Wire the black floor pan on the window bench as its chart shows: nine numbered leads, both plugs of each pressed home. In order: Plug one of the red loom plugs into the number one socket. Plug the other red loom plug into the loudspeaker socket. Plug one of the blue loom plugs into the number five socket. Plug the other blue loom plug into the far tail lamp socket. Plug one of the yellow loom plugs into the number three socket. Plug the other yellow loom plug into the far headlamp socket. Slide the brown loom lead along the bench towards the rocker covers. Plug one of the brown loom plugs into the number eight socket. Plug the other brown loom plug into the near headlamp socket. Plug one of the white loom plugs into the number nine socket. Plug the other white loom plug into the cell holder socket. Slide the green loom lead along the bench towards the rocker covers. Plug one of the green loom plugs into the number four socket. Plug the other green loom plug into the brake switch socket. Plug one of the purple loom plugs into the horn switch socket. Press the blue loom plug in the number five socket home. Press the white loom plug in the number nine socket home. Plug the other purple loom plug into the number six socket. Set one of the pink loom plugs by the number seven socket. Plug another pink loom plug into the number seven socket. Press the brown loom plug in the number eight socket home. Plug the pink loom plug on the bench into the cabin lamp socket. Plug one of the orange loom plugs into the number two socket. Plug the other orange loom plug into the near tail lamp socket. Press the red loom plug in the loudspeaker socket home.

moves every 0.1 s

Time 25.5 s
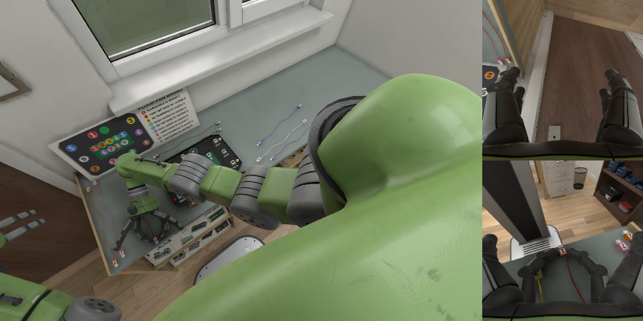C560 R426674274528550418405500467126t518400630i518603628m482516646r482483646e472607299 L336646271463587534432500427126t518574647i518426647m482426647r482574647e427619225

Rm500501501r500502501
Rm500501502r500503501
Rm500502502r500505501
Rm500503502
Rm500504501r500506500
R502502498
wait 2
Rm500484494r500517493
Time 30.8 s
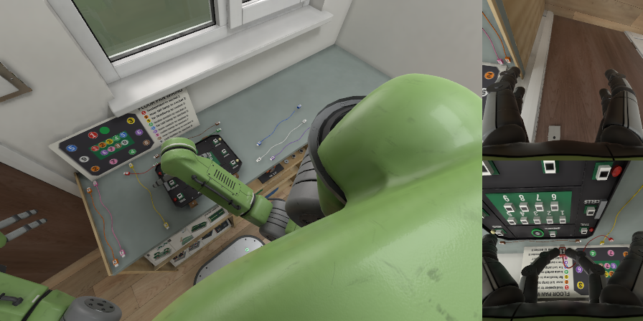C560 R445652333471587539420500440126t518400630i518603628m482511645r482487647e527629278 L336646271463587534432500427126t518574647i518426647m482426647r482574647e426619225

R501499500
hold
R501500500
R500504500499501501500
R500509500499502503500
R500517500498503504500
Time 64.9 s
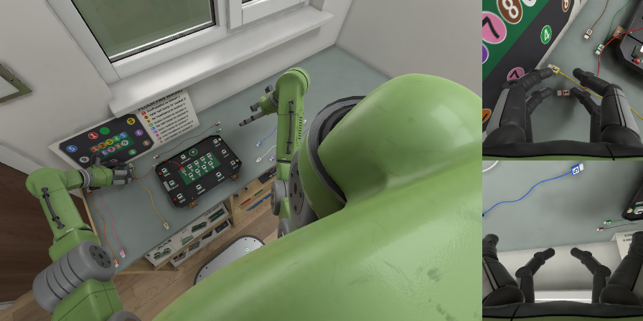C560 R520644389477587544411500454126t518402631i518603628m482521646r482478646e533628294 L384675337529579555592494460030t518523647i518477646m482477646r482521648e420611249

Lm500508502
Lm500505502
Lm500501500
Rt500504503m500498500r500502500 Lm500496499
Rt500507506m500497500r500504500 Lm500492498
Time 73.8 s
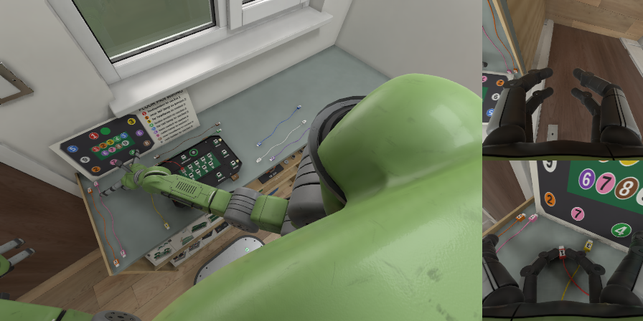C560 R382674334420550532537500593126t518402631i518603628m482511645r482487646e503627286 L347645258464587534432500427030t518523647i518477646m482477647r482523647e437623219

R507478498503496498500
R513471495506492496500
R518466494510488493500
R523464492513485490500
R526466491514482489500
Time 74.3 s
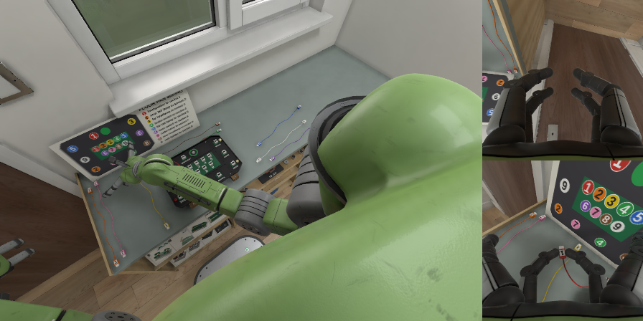C560 R391658330421555525518481597126t518402631i518603628m482511645r482487646e510625284 L347645258464587534432500427030t518523647i518477646m482477647r482523647e437623219

R528470491515480488500
R528476493515480488500
R527482494516480487500
R526487495516480487500
R526492496516480487500
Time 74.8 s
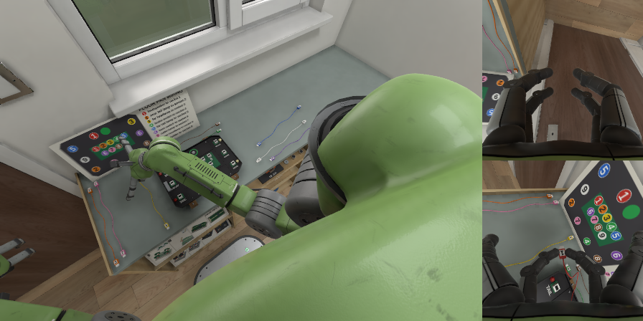C560 R404649327426566515478455587126t518402631i518603628m482511645r482487646e517622283 L346645258464587534432500427030t518523647i518477646m482477647r482523647e437623219

R526495498515480487500
R525498499515480487500
R524500500515480487500
R523501501516480487500
R523502503516480487500
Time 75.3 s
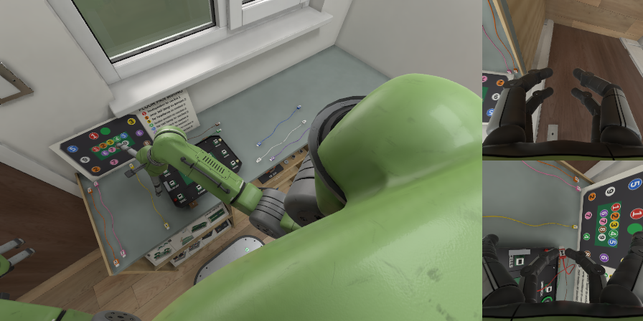C560 R417649327438577512440444557126t518402631i518603628m482511645r482487646e520620282 L346645258464587534432500427030t518523647i518477646m482477647r482523647e437623219

R522502505516480487500
R522502506515480487500
R521502507515480487500
R520502508516480487500
R519502510516481487500
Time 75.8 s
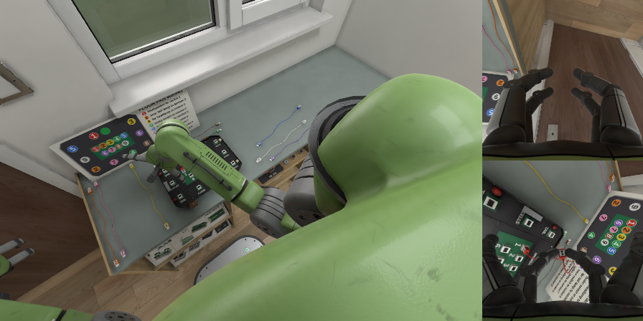C560 R428650331452586515415450515126t518402631i518603628m482511645r482487646e520620282 L346645258464587534432500427030t518523647i518477646m482477647r482523647e437623219

R518503512515481488500
R518503514515481488500
R517503515516481488500
R516501516516481488500
R515501517516481487500
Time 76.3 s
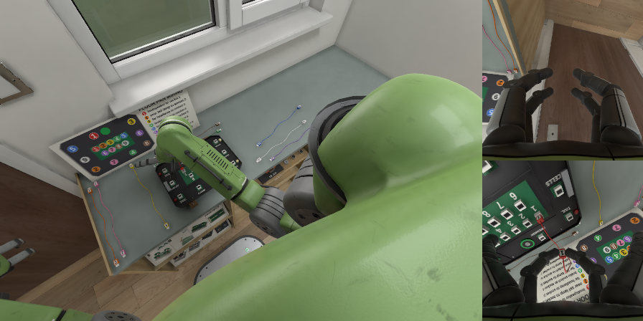C560 R436652339464590525409471472126t518402631i518603628m482511645r482487646e520620283 L346645258464587534432500426030t518523647i518477646m482477647r482523647e437623219

R515501519516481487500
R513501519515481488500
R511501517513484490500
R509501514511487492500
R507502509507492495500
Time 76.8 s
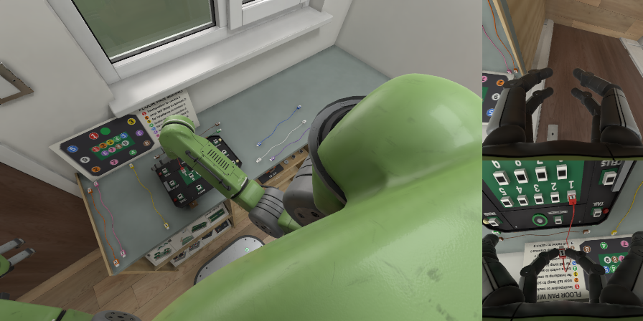C560 R442653348471588537418497442126t518402631i518603628m482511645r482487646e520622283 L346645258464587534432500426030t518523647i518477646m482477647r482523647e437623219

R504501505504496497500
R502500502502498499500
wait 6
R501500499
hold
hold
hold
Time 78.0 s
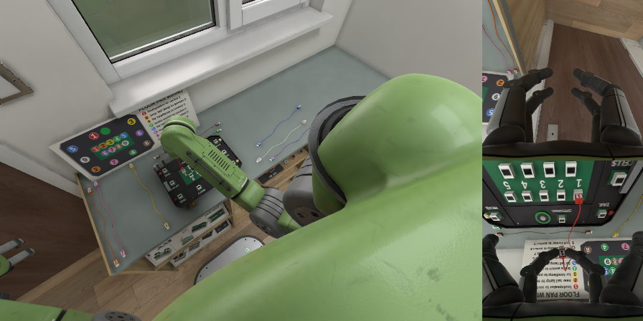C560 R442653349471588538420499440126t518402631i518603628m482511645r482487646e520623283 L346645258464587534432500426030t518523647i518477646m482477647r482523647e437623219

R501503500500501500500
R500508499499502500500
R499514498499503500500
R499517498499503500500
R499521499499502500500
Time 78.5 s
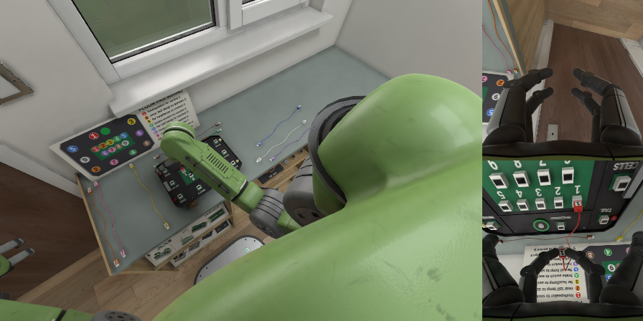C560 R442659349473589538417499444126t518402631i518603628m482511645r482487646e520624283 L346645258464587534432500426030t518523647i518477646m482477647r482523647e437623219

R500522500499501501500
R501521500
R502519499
R501514499
R501508499
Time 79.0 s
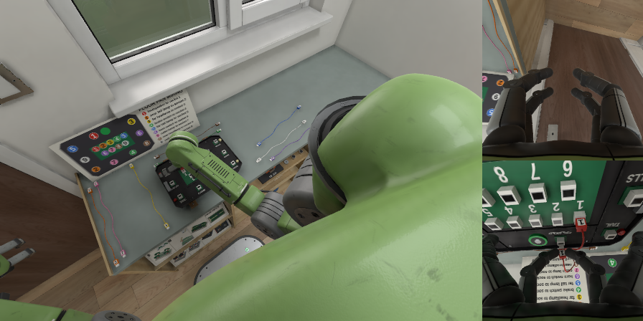C560 R442669349473589537417498444126t518402631i518603628m482511645r482487646e522627282 L346645258464587534432500426030t518523647i518477646m482477647r482523647e437623219

hold
hold
R501499500
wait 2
R501500500500500499500
R501501500499500498500
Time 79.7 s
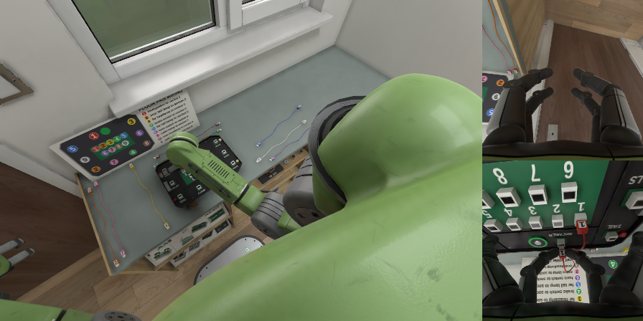C560 R442670349474589537417499444126t518402631i518603628m482511645r482487646e522627282 L346645258464587534432500426030t518523647i518477646m482477647r482523647e437623219

R501503500
R500503501
R501504500
R501503500
R501503500
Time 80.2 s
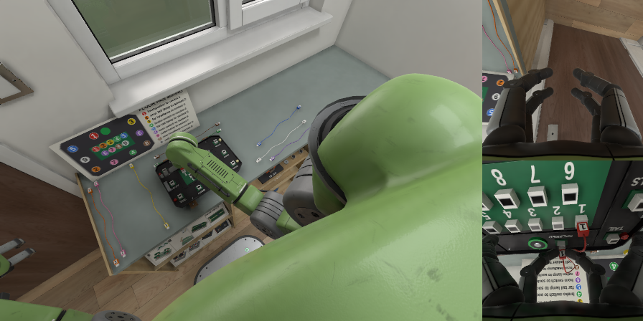C560 R442671349474589537417499444126t518402631i518603628m482511645r482487646e521627283 L346645258464587534432500426030t518523647i518477646m482477647r482523647e437623220

L501499500
hold
R501502499
Rm500506500r500496500
Rm500509499r500493500
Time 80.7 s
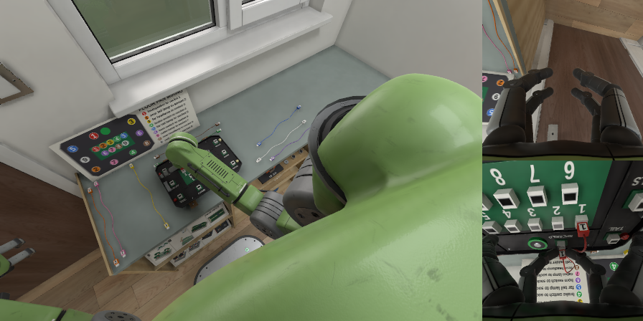C560 R442671349474589537417499444126t518402631i518603628m482513645r482486646e521627283 L346645258464587534432500426030t518523647i518477646m482477647r482523647e437623220

Rm500508498r500490500
Rt500504504m500505500r500494500
Rt501511508m500500501r500501500
Rt501515510m500498501r500504500
Rt501512509m500497501r500505500
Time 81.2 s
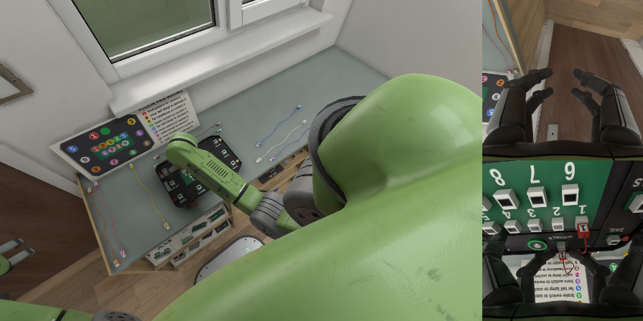C560 R442671349474590537417499444126t518412638i518603628m482517644r482482646e521627283 L346645258464587534432500426030t518523647i518477646m482477647r482523647e437623219

Rt501513508
hold
Rt501499500m500499500
Rt501490494
Rt501482488
Rt500479484
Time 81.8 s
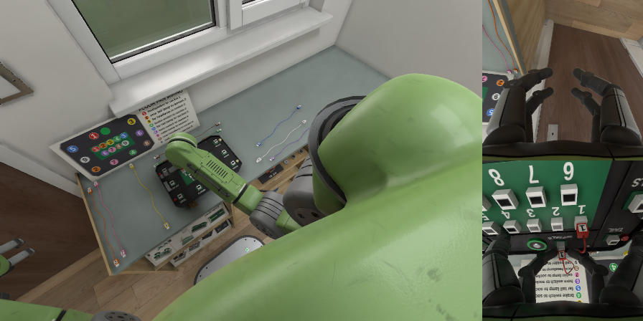C560 R441671349474589536417499444126t519412640i518603628m482516645r482484646e521627283 L346645258464587534432500426030t518523647i518477646m482477647r482523647e437623219

hold
R502498500t500488489
R501495501500499500500t500494494
R500492502t500497497m500499501
R500491503501498500500t500503503r500500501
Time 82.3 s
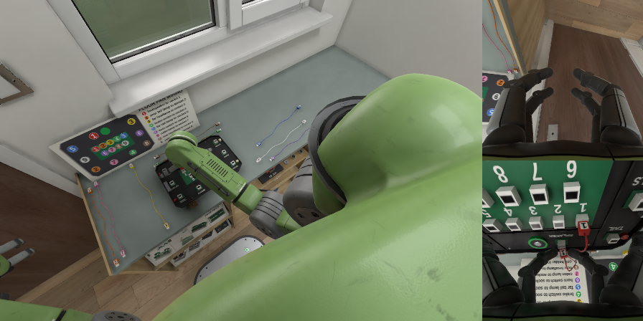C560 R442670349474590536418499443126t519391623i518603628m482516645r482484646e520627283 L346645258464587534432500426030t518523647i518477646m482477647r482523647e437623219

R500491503501497500500t500505505
R501493502t500507506m500499501
R501495501500499499500t500505504
R501497500
Rt500502501
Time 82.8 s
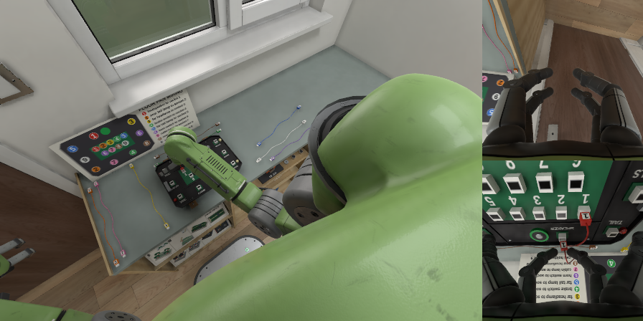C560 R442667350474590536420501441126t519399629i518603628m482515647r482484647e520626284 L346645258464587534432500426030t518523647i518477646m482477647r482523647e437623219

Rt500501500
Rm500498500r500502500
Rt500502501m500488496r500513496
Rr500513496
Rr500511497
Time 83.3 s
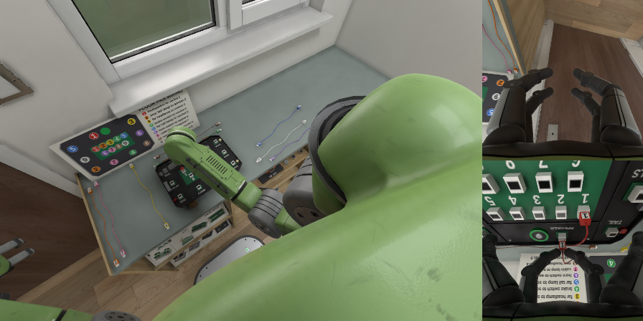C560 R441667350474590536420501441126t519401631i518603628m482508645r482491645e520626284 L346645258464587534432500426030t518523647i518477646m482477647r482523647e437623219

Rm500490497r500512497
Rm500487495r500513496
Rm500486494r500514495
Rm500484492r500516492
hold
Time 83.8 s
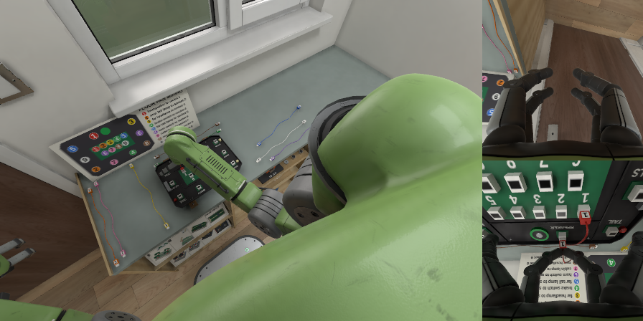C560 R441667350474589536420501441126t519402631i518603628m482508646r482492646e520626284 L346645258464587534432500426030t518523647i518477646m482477647r482523647e437623219

hold
R501502499
R502502499
R502504499500500500500
R502506499
